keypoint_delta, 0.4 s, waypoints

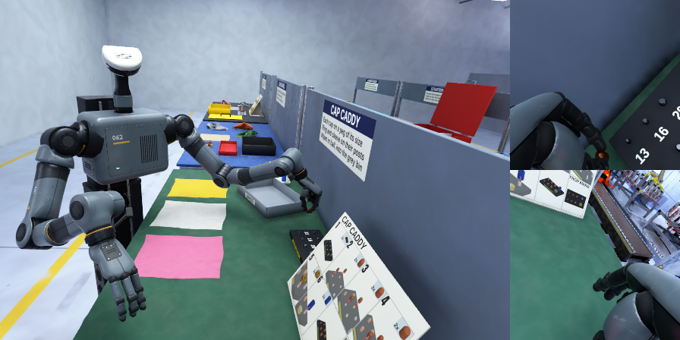R -277 535 581, 0 100 0, 74 0 -67, 96, tips 17 -13 122, 29 106 123, 6 107 125, -18 107 121. L 254 543 1116, -7 100 3, -99 -7 10, 0, tips 16 -35 123, 24 -57 125, 6 -45 64, -14 -43 56. Base. Camera 665, 2 33 94, 100 -6 0

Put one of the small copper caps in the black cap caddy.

R501500500t500500500 L531533480493498504493499504t504482493i498517492m500500500r500500500 B500500500
